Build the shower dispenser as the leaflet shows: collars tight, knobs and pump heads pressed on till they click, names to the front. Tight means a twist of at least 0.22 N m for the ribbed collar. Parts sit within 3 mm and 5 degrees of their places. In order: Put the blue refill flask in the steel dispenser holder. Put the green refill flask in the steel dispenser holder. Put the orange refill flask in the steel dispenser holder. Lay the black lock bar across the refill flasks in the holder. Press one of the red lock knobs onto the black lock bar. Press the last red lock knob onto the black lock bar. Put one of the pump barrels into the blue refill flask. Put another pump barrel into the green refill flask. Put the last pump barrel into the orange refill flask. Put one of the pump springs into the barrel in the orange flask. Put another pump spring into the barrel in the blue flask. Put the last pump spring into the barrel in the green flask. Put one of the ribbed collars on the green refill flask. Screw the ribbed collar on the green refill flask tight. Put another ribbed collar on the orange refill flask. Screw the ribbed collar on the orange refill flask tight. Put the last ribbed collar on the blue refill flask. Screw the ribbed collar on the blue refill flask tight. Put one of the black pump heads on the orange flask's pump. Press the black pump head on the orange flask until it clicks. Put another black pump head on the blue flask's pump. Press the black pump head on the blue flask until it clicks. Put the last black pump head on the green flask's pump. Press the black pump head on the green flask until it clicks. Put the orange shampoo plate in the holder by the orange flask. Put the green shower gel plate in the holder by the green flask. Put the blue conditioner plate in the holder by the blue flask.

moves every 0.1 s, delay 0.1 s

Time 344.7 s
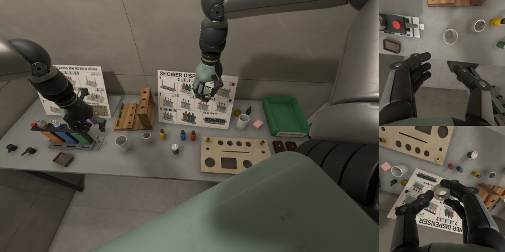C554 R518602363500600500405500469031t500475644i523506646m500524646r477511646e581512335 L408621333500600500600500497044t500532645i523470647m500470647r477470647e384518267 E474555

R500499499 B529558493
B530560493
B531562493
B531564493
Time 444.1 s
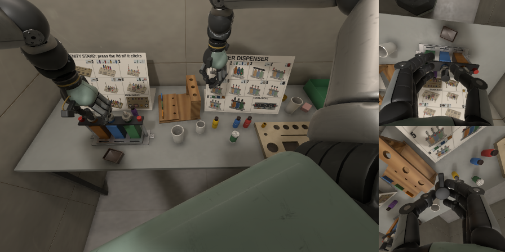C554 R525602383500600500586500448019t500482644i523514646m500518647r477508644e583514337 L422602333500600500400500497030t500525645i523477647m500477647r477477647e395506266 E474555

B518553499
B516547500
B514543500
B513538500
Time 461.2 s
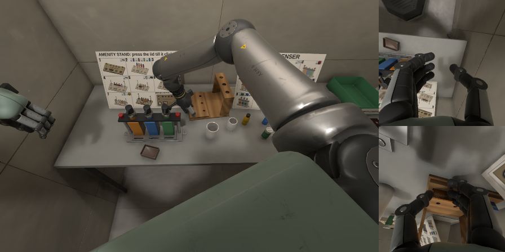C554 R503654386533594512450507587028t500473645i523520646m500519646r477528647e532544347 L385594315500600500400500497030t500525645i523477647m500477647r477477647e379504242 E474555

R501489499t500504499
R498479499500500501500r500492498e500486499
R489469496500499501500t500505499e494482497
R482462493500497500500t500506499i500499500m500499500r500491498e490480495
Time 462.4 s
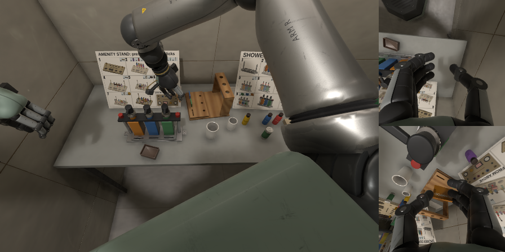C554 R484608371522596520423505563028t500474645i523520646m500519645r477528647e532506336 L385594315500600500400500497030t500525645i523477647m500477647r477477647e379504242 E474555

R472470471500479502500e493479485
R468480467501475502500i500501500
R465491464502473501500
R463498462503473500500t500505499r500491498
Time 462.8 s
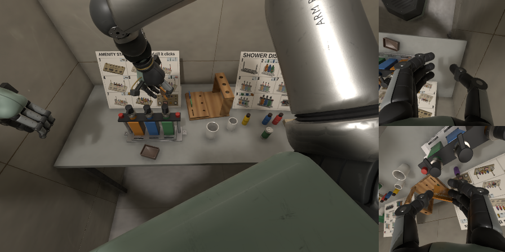C554 R470597358512596527406502533030t500473645i523521646m500520646r477528647e528498330 L385594315500600500400500497030t500525645i523477647m500477647r477477647e379504242 E474555

R462501461504473500500e476495485 L501499499
R465506463504474500500i500499500e475497485
R470520468504477500500t500506499e474511495
R477535475503482500500e472522501
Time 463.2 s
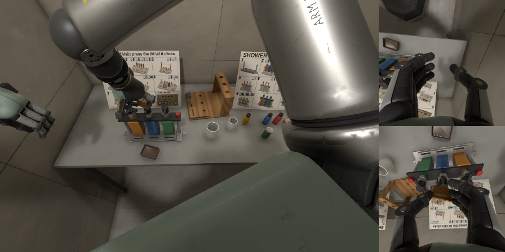C554 R453599342500594535400502494030t500473645i523521646m500520646r477528647e518498324 L385594315500600500400500497030t500525645i523477647m500477647r477477647e380504242 E474555

R485546483502487500500
R488550487502490500500t500505499r500492499
R490550487503491500500
R489551486503491500500t500504499i500501500r500493499e474539502
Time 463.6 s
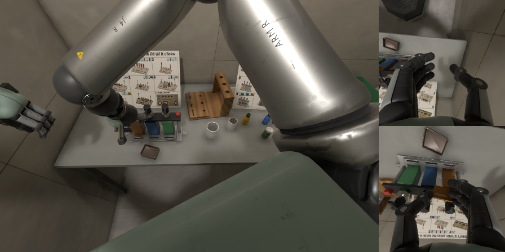C554 R446619334494592538403504475029t500473645i523520646m500520646r477528647e505511325 L385594315500600500400500497030t500525645i523477647m500477647r477477647e380504242 E474555

R489550488503491500500e479552508
R490548492502492500500e487557512
R494538509502494500500t500503499e496542510
R498526523
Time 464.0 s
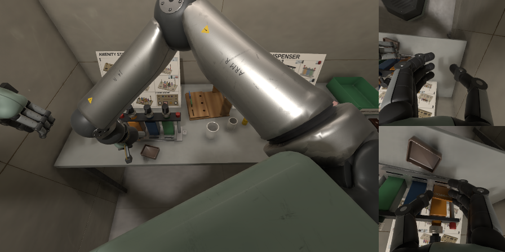C554 R441639331490591541407506465030t500473645i523521646m500520646r477528647e500528328 L385594315500600500400500497030t500525645i523477647m500477647r477477647e380504242 E474555

R500514525r500492498
R501506518e507512508
R501503510500499500500t500505499r500492498e508511508
R501501506t500506499r500492498e506509506
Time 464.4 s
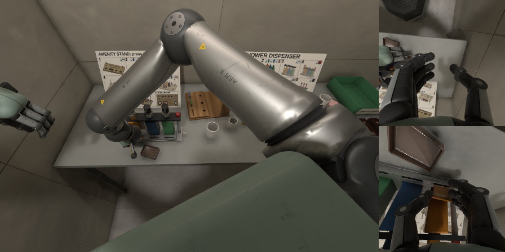C554 R440647341490590541408506462030t500472645i523521646m500520646r477527647e502537332 L385594315500600500400500497030t500525645i523477647m500477647r477477647e380504242 E474555

Rt500507498i500499500e501506502
hold
hold
Rt500505499
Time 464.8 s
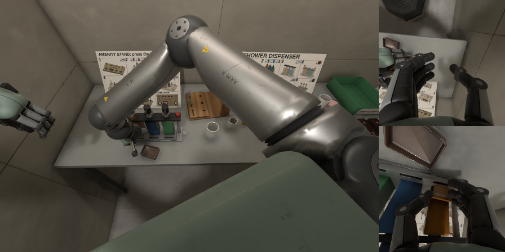C554 R440647342489590541408507462030t500473645i523520646m500520646r477528647e503538332 L385594315500600500400500497030t500525645i523477647m500477647r477477647e380504242 E474555

hold
hold
R502499499
hold
hold
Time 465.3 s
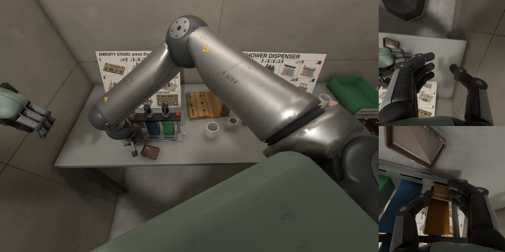C554 R440647341489590541408507462030t500473645i523520646m500520646r477528647e503538332 L385594315500600500400500497030t500525645i523477647m500477647r477477647e380504242 E474555

R502499500
R503499499498498500500
R504499498499496501500
R504502495509496504500
R504506492521498507500e482515488
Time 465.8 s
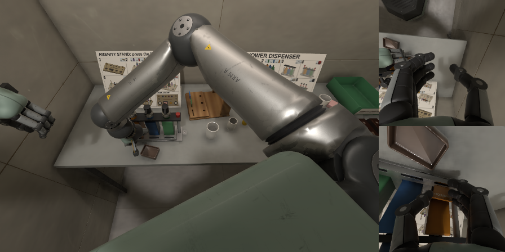C554 R441647341487590541409506459030t500473645i523520646m500520646r477528647e504538333 L385594315500600500400500497030t500525645i523477647m500477647r477477647e380504242 E474555

R503507490526498508500e472527481
R502506491525498506500e469531475
R501505493516499503500e476522478
R501504496507499501500
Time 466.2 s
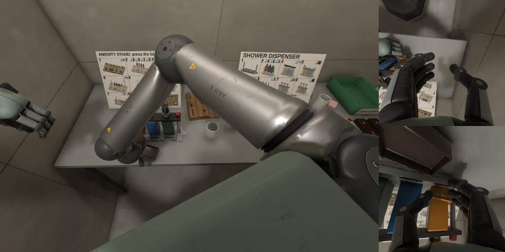C554 R441650338478570568410511459030t500473645i523520646m500520646r477528647e492548324 L385594315500600500400500497030t500525645i523477647m500477647r477477647e380504242 E474555

R502503500501500500500i500501500
R502501500497500500500
R503499501493500500500r500491498
R503498502490500500500
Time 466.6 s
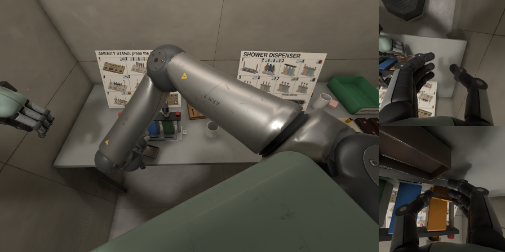C554 R441650338477570568410511459030t500473645i523521646m500520646r477528647e494546326 L385593315500600500400500497030t500525645i523477647m500477647r477477647e380504242 E474555

R502498503488501499500
R502498503488501498500
R500498504488501495500
R499499504486501492500
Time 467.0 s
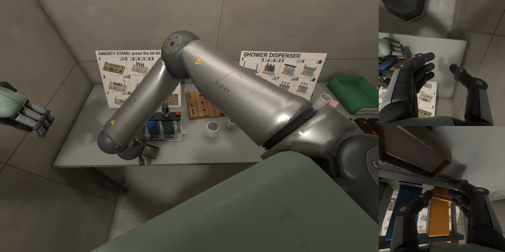C554 R442650339480581555409506458030t500473645i523521646m500520646r477528647e502543332 L385593315500600500400500497030t500525645i523477647m500477647r477477647e380504242 E474555

R498501505485501492500r500492498
R498501505485501493500e505499504
R499502503488501496500
R500502502492500499500
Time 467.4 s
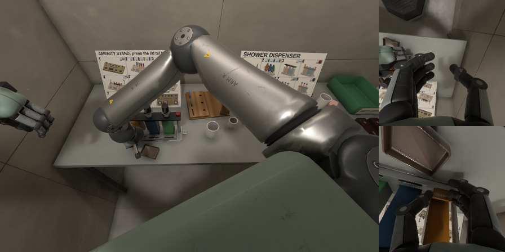C554 R440651341491592537410508458030t500473645i523521646m500520646r477528647e505543334 L385594315500600500400500497030t500525645i523477647m500477647r477477647e380504242 E474555

R502502501496500500500
hold
R501500499
hold
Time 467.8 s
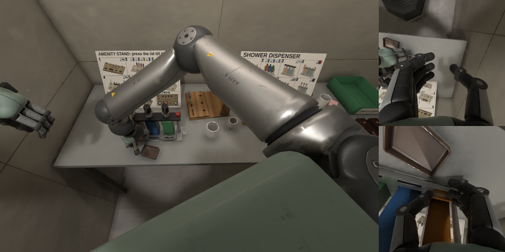C554 R440652342491594532410506458030t500473645i523521646m500520646r477528647e506543335 L385594315500600500400500497030t500525645i523477647m500477647r477477647e380504242 E474555

hold
hold
Rt500502499r500495499
Rt500499500r500499500
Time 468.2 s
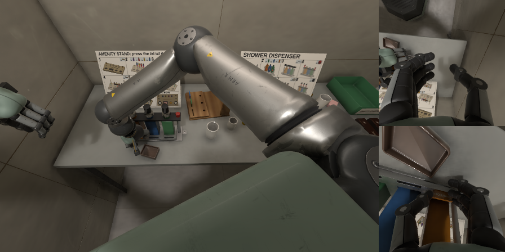C554 R440653342491594532410506458030t500473645i523521646m500520646r477528647e506544335 L385594315500600500400500497030t500525645i523477647m500477647r477477647e380504242 E474555

Ri500501500m500501500r500501500
Rr500501500
Rt500499500i500502500m500502500r500501500
Ri500502500m500502500r500501500
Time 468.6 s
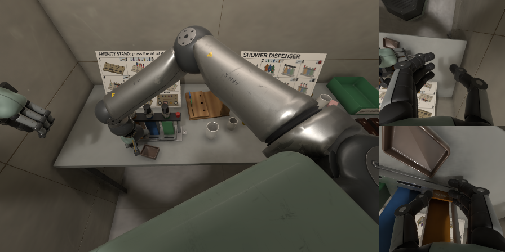C554 R440653342491594532410506458032t500472645i523522646m500521646r477529647e506544335 L385594315500600500400500497030t500525645i523477647m500477647r477477647e380504242 E474555

Rt500496500i500504500m500504500r500504500
Rt500497500r500503500
Rt500498500i500504500m500505500r500502500
Ri500504501m500504501r500499500
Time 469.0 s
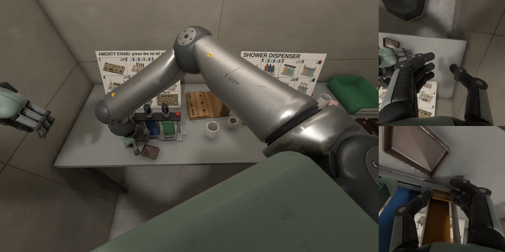C554 R440653342491594532410506458038t500469645i523525646m500525646r477532647e506544335 L385594315500600500400500497030t500525645i523477647m500477647r477477647e380504242 E474555

Rm500504501r500498500
Rr500497500
Ri500501500
Ri500501500
hold
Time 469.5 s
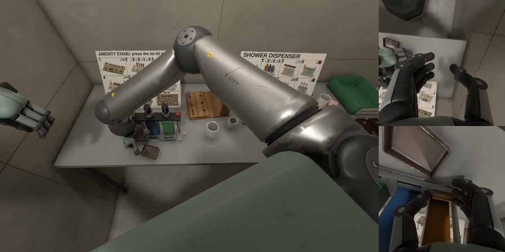C554 R440653342491594532410506458043t500469645i523529647m500529647r477530647e506544335 L385594315500600500400500497030t500525645i523477647m500477647r477477647e380504242 E474555

R502494496t500499500i500502500m500502500r500501500
R502485490
R505478481499501501500
R511476470499502501500t500499500
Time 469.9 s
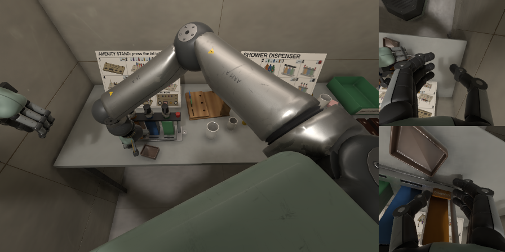C554 R441648338491594532409505458045t500468645i523530647m500530647r477530647e506542335 L385594315500600500400500497030t500525645i523477647m500477647r477477647e380504242 E474555

R523479472498507502500
R539482485496512505500e531488516
R550486497495516507500e546490522
R552488501494517507500e551494521
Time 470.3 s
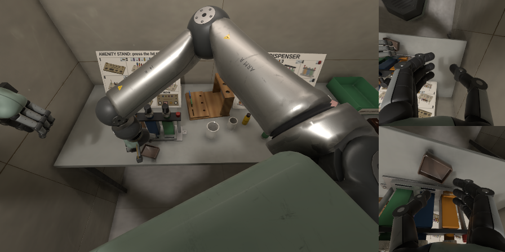C554 R456640330488595529404496473045t500468645i523531647m500531647r477530647e519535342 L385594315500600500400500497030t500525645i523477647m500477647r477477647e380504242 E474555

R552488501494517506500e554496518
R552488500494517506500e556497514
R552489499494517506500e559498510
R552488500493518506500e565497506
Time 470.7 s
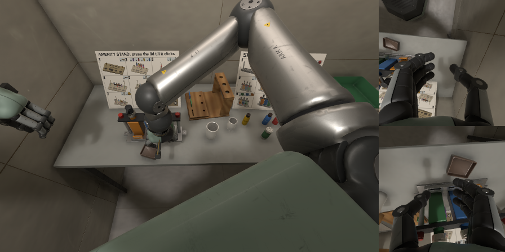C554 R478635330485596523401485499046t500468645i523531647m500531647r477530647e544534348 L385594315500600500400500497030t500525645i523477647m500477647r477477647e379504242 E474555

R551488502493518505500e567499501
R551489504493518505500e571500495
R549490510493519505500e574502488
R546492519492521506500e576506480
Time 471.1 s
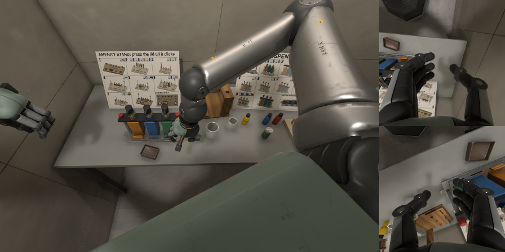C554 R500630333483597518407478528046t500468645i523531647m500531647r477530647e575534346 L385594315500600500400500497030t500525645i523477647m500477647r477477647e379504242 E474555

R538495530491522506500
R529497540491521505500
R519501546492519504500
R510503550493518503500
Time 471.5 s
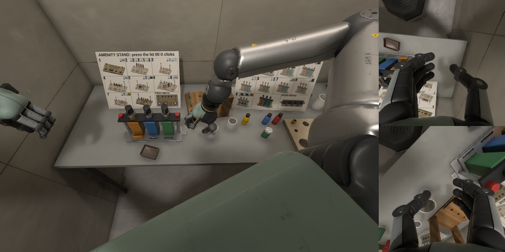C554 R513630350479597511422477559046t500468645i523531647m500531647r477530647e598538337 L385594315500600500400500497030t500525645i523477647m500477647r477477647e378504242 E474555

R505504551493517503500
R504504551493516503500e491502505
R502505551494515503500e486499508
R499507551495514503500
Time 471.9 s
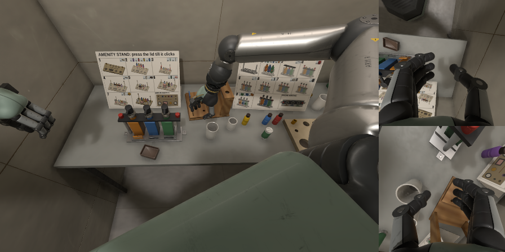C554 R514631372476597505440481578046t500468645i523531647m500531647r477530647e596539338 L385594315500600500400500497030t500525645i523477647m500477647r477477647e379504242 E474555

R494512548496511501500
R486516545498508501500
R481518540499504501500
R479518534
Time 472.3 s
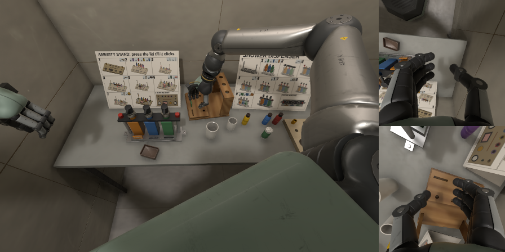C554 R509638392475597502451485586046t500468645i523531647m500531647r477530647e581543345 L385594315500600500400500497030t500525645i523477647m500477647r477477647e379504242 E474555

R482515526
R487511517e472507507
R492507510e479502504
R496503505e488503503
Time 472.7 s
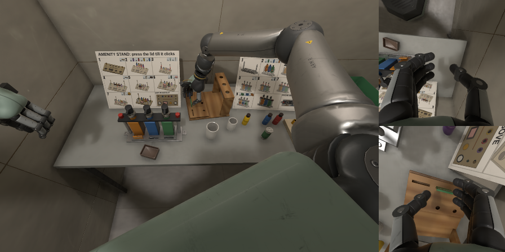C555 R503644401475597502451485586046t500468645i523531647m500531647r477530647e570546348 L385594315500600500400500497030t500525645i523477647m500477647r477477647e379504241 E474555

R498500502e493502502
R500500500e496502502
hold
hold
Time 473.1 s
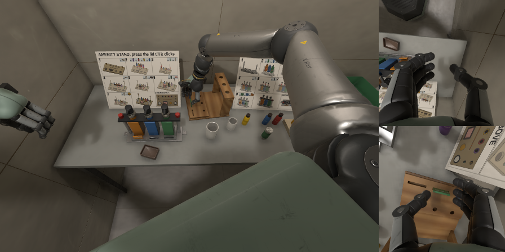C554 R502645402475597503451484586046t500468645i523531647m500531647r477530647e569546348 L385594315500600500400500497030t500525645i523477647m500477647r477477647e379504242 E474555

hold
hold
hold
R500499498
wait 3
R500507499500501500500
R499515499
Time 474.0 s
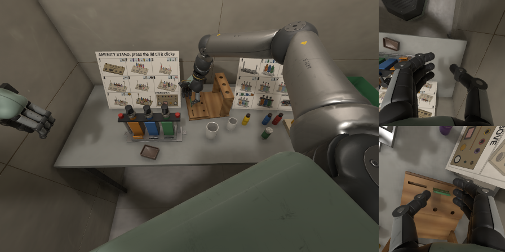C554 R502645402475597503451484586046t500468645i523531647m500531647r477530647e568547348 L385594315500600500400500497030t500525645i523477647m500477647r477477647e379504242 E474555

R499517499
R499512499
R500506498
hold
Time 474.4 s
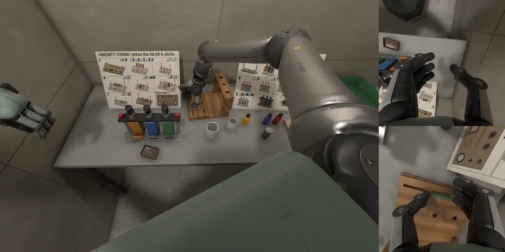C555 R502652402475597503451485586046t500468645i523531647m500531647r477530647e567550348 L385595315500600500400500497030t500525645i523477647m500477647r477477647e379504242 E474555

R500499499
R500499499
Rt500502500i500498500m500498500r500497500
Rt500505500i500495500m500495500r500494500
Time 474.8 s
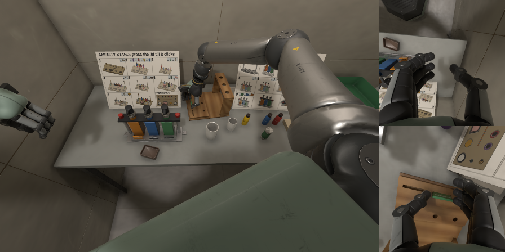C554 R502652402475597503451485586045t500468645i523530647m500531647r477530647e567550349 L385594315500600500400500497030t500525645i523477647m500477647r477477647e379504242 E474555

Rt500505500i500495500
Rt500505500i500495500m500495500r500499500
Rt500502500i500499500m500499500r500498499
Rt500506498i500498499m500499499r500495498
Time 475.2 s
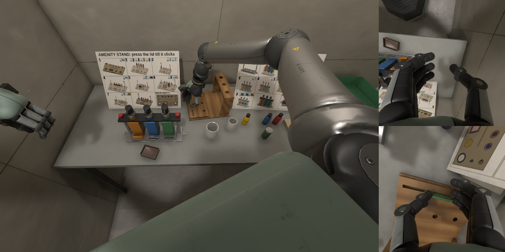C554 R502652402475597503451485586036t500472645i523525647m500525647r477529647e567550349 L385594315500600500400500497030t500525645i523477647m500477647r477477647e379504242 E474555

Rt500509497i500497499m500497499r500492498
Rt500508497m500498499
Rt500504499i500499500m500499500
hold
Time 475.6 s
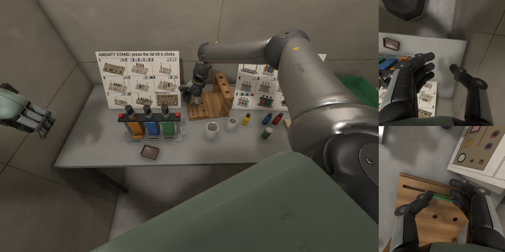C554 R502652402475597503451485586032t500474644i523523646m500524646r477528647e567550349 L385594315500600500400500497030t500525645i523477647m500477647r477477647e379504242 E474555

hold
R500493499
R500486499
R501483499
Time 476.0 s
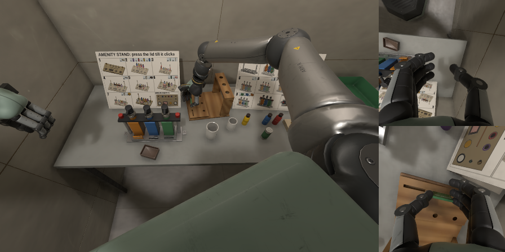C555 R502649402475597503451485586033t500473644i523523646m500524646r477528647e568549348 L385595315500600500400500497030t500525645i523477647m500477647r477477647e379504242 E474555

R502483497
R508482488
R515479479
R521475469e534483490
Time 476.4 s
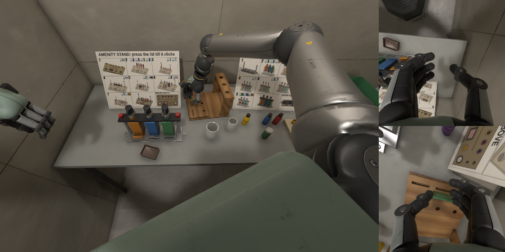C555 R505641397475597503451484586033t500473644i523523646m500524646r477528647e576545347 L385595315500600500400500497030t500525645i523477647m500477647r477477647e379504241 E474555

R523473462501498499500e536483487
R519475455502494499500t500505499i500499500m500499500e536488485
R513480451503489498500t500507499i500498500m500498500r500491499
R505486448505485498500t500508498r500490498
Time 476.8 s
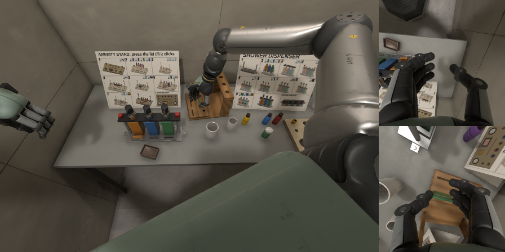C554 R513631379476597505444482581032t500473644i523522646m500523646r477528647e592539340 L385594315500600500400500497030t500525645i523477647m500477647r477477647e379504242 E474555

R499492446507481497500t500509498i500498500m500498500
R497494445508479496500t500506499i500500499m500499500
R496494445507479496500t500505499e502492498
R495496446507478495500t500502500i500502501m500502501r500493499
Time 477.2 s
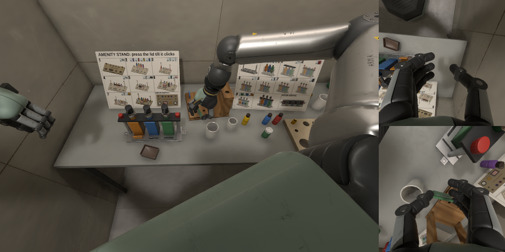C554 R513628356479597510422477558030t500474645i523521645m500521646r477528647e598537337 L385594315500600500400500497030t500525645i523477647m500477647r477477647e379504242 E474555

R490498447508476495500i500502501r500492499
R481503453509473494500
R471509461510470492500m500501500
R461515473510468491500r500493498e424493524
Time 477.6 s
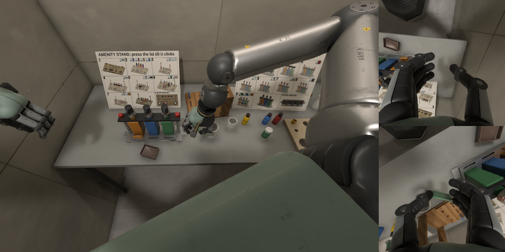C554 R504630336483597516404480519033t500473645i523523646m500523647r477528648e582534344 L385594315499600500400499497030t500525645i523477647m500477647r477477647e379504242 E474555

R456518485509469491500
R453520492509470491500
R454521497508472491500
R462522508507477493500
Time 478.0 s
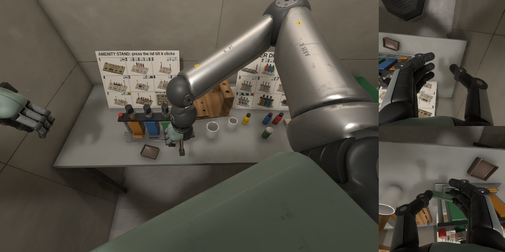C554 R485639332488597523404495472033t500473645i523523646m500523646r477527647e549535349 L385594315500600500400500497030t500525645i523477647m500477647r477477647e379504242 E474555

R474522518505484495500t500505499m500499500
R487517520502492498500i500499500e490509500
R497510518t500506498r500492498
R501505512t500507498m500499499
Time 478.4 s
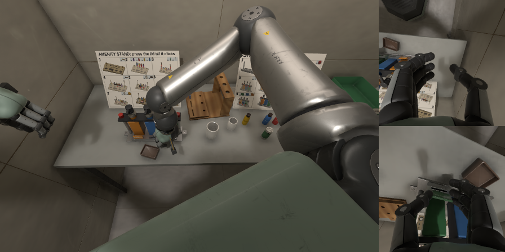C554 R477646339490596525409501458033t500473645i523522646m500523646r477527647e541539348 L385594315500600500400500497030t500525645i523477647m500477647r477477647e380504242 E474555

R502502505t500505499m500500499r500493499
R501500501501500501500t500503499i500501500m500501500r500494499
R501499500
Rr500493498
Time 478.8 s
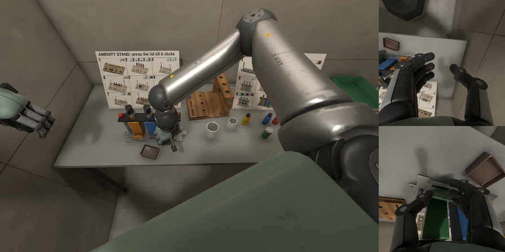C554 R477647341489596526409501458033t500473645i523522646m500523646r477528647e542540349 L385594315500600500400500497030t500525645i523477647m500477647r477477647e379504242 E474555

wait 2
Rt500505499
hold
Ri500499500
hold
Rr500493499
hold
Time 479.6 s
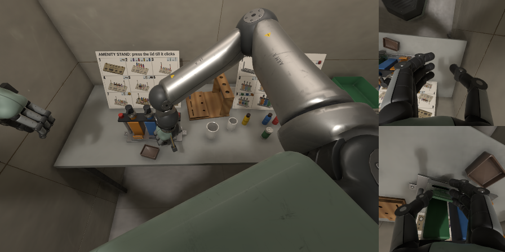C554 R477647341489596526409501458033t500473645i523522646m500523646r477528647e543540349 L385594315500600500400500497030t500525645i523477647m500477647r477477647e379504242 E474555

hold
R502498501501500498500
R502497501501500497500
R501497501501500497500
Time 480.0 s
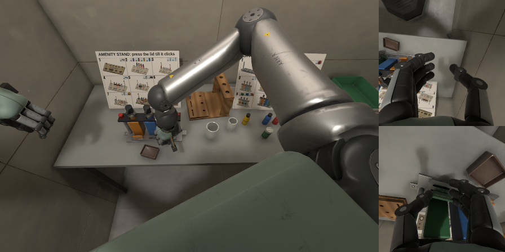C554 R477647342491596527409503458033t500473645i523522646m500523646r477528647e541539348 L385594315500600500400500497030t500525645i523477647m500477647r477477647e379504242 E474555

R501497502502500497500t500504499i500501500
hold
R501499501501500499500
R501499502504500500500
